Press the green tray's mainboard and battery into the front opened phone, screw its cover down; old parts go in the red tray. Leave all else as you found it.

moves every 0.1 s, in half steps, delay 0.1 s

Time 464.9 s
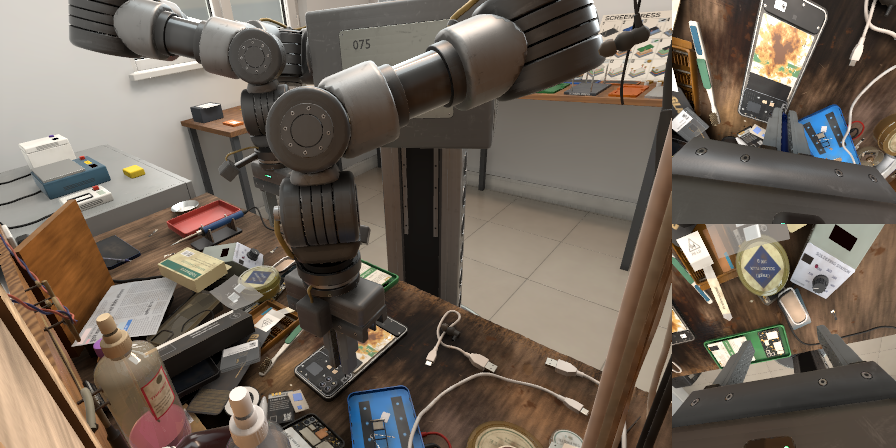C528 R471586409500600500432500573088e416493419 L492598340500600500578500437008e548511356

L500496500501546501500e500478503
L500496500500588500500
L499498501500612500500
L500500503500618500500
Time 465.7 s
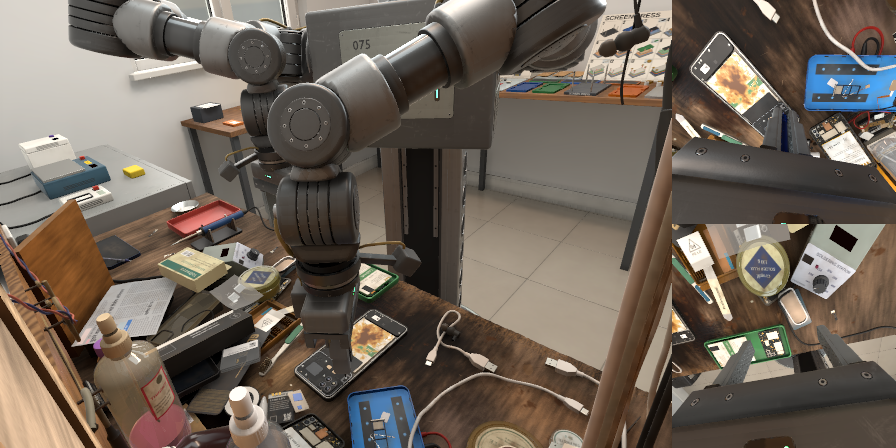C528 R471586409500600500432500573088e416493419 L492598340500600501474501404008e546502358

L500500500499618501500e501492501
L500500500499618501500e501500499
L501500499500618500500e500500500
L501500501500618500500e500500500
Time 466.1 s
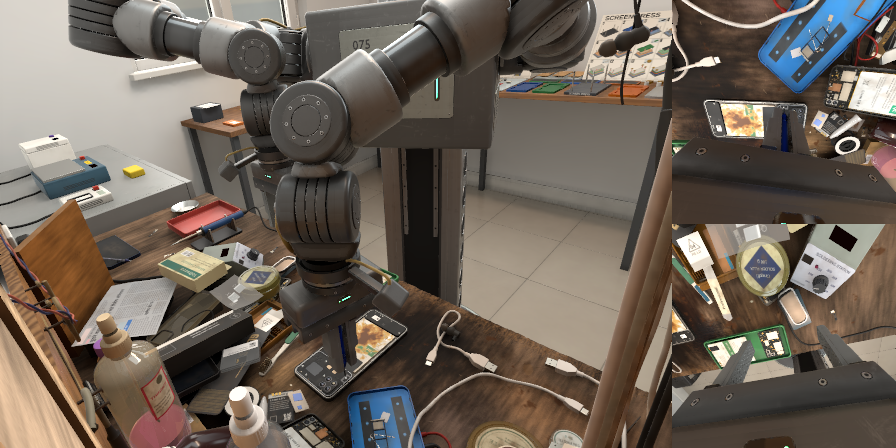C528 R471586409500600500432500573088e416493419 L492598341500600500411500455008e545500359

L500500500500618500500e500500500
L500500500500618500500e501502499
L500500500500618500500e500498500
L500500500500618500500e503498500
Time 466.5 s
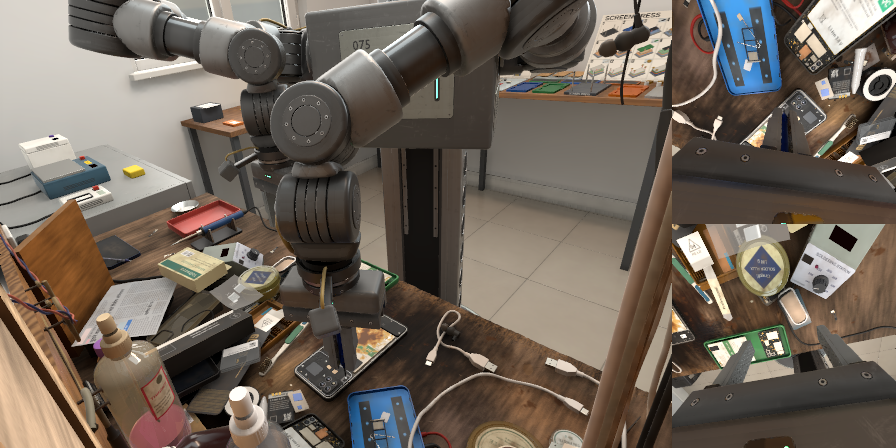C528 R471586409500600500432500573088e416493419 L492598341500600500407500537008e545500359

L500498500500618500500e504500498
L500498500500618500500e504500498
L501500499500618500500e503496500
L500500500500618500500e500500500
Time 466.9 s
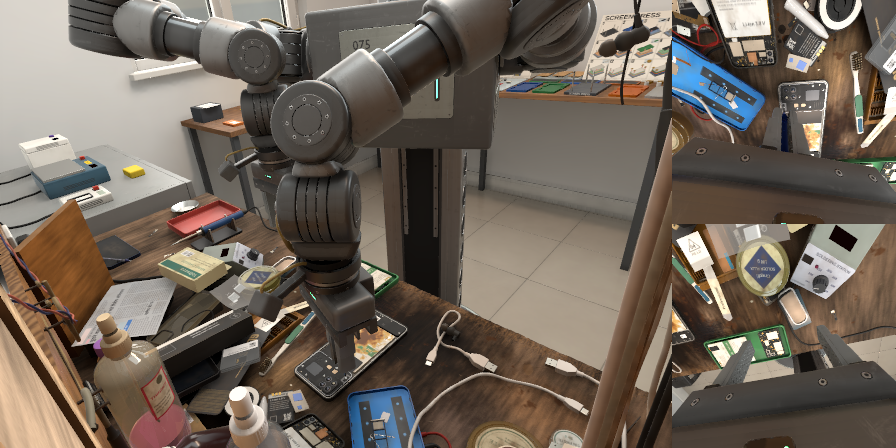C528 R471586409500600500432500573088e416493419 L492597341500600500466500594008e545499359

L500500500500620500500e501502499
L500500500500620500500e501502499
L500500500500618500500e501502499
L500500500500610500500
